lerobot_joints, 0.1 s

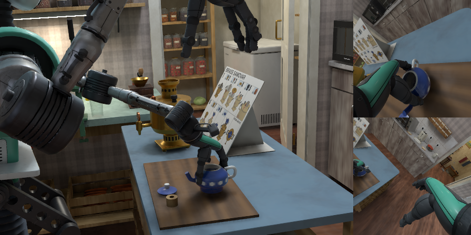R joints 0 82 57 106 89 -104 10, 366 -471 467, 1 0 -100, 100 1 1, 96, tips 15 -12 123, 21 106 124, 4 106 125, -13 107 122, -28 104 102. L joints 72 -8 -88 62 31 -86 95, 531 -128 67, -1 -1 -100, -94 -35 2, 86, tips 15 4 124, 24 -96 125, 6 -98 125, -10 -41 57, -21 -41 52. Torso joints 264. Base. Camera -4 -1128 546, 39 88 -26, 91 -41 -5
{"right_j1.pos": -0.3, "right_j2.pos": 82.2, "right_j3.pos": 56.7, "right_j4.pos": 106.5, "right_j5.pos": 88.6, "right_j6.pos": -103.8, "right_j7.pos": 10.0, "right_grip.pos": 100, "right_thumb_x.pos": 14.9, "right_thumb_y.pos": -12.0, "right_thumb_z.pos": 123.1, "right_index_x.pos": 21.1, "right_index_y.pos": 105.6, "right_index_z.pos": 124.2, "right_middle_x.pos": 3.9, "right_middle_y.pos": 106.3, "right_middle_z.pos": 125.3, "right_ring_x.pos": -12.5, "right_ring_y.pos": 106.7, "right_ring_z.pos": 121.6, "right_little_x.pos": -28.2, "right_little_y.pos": 104.3, "right_little_z.pos": 102.2, "left_j1.pos": 72.3, "left_j2.pos": -8.2, "left_j3.pos": -88.1, "left_j4.pos": 62.3, "left_j5.pos": 30.6, "left_j6.pos": -86.2, "left_j7.pos": 95.2, "left_grip.pos": 89, "left_thumb_x.pos": 14.9, "left_thumb_y.pos": 3.7, "left_thumb_z.pos": 124.2, "left_index_x.pos": 23.8, "left_index_y.pos": -96.5, "left_index_z.pos": 125.2, "left_middle_x.pos": 6.5, "left_middle_y.pos": -97.5, "left_middle_z.pos": 125.2, "left_ring_x.pos": -9.5, "left_ring_y.pos": -40.9, "left_ring_z.pos": 57.2, "left_little_x.pos": -21.2, "left_little_y.pos": -40.6, "left_little_z.pos": 52.2, "t1.pos": 263.9, "forward.pos": 0.0, "left.pos": 0.0, "turn_left.pos": 0.0}

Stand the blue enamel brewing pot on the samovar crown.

{"right_j1.pos": -0.3, "right_j2.pos": 82.4, "right_j3.pos": 56.8, "right_j4.pos": 106.6, "right_j5.pos": 88.7, "right_j6.pos": -103.9, "right_j7.pos": 10.2, "right_grip.pos": 100, "right_thumb_x.pos": 14.9, "right_thumb_y.pos": -12.0, "right_thumb_z.pos": 123.1, "right_index_x.pos": 21.1, "right_index_y.pos": 105.6, "right_index_z.pos": 124.3, "right_middle_x.pos": 3.9, "right_middle_y.pos": 106.3, "right_middle_z.pos": 125.3, "right_ring_x.pos": -12.6, "right_ring_y.pos": 106.7, "right_ring_z.pos": 121.6, "right_little_x.pos": -28.2, "right_little_y.pos": 104.3, "right_little_z.pos": 102.2, "left_j1.pos": 75.5, "left_j2.pos": -0.3, "left_j3.pos": -86.8, "left_j4.pos": 72.9, "left_j5.pos": 33.3, "left_j6.pos": -87.1, "left_j7.pos": 91.1, "left_grip.pos": 74, "left_thumb_x.pos": 15.5, "left_thumb_y.pos": -17.8, "left_thumb_z.pos": 126.1, "left_index_x.pos": 22.9, "left_index_y.pos": -84.5, "left_index_z.pos": 126.3, "left_middle_x.pos": 6.5, "left_middle_y.pos": -87.8, "left_middle_z.pos": 125.5, "left_ring_x.pos": -10.5, "left_ring_y.pos": -41.9, "left_ring_z.pos": 56.2, "left_little_x.pos": -21.2, "left_little_y.pos": -41.6, "left_little_z.pos": 51.2, "t1.pos": 263.5, "forward.pos": 0.0, "left.pos": 0.1, "turn_left.pos": 0.0}
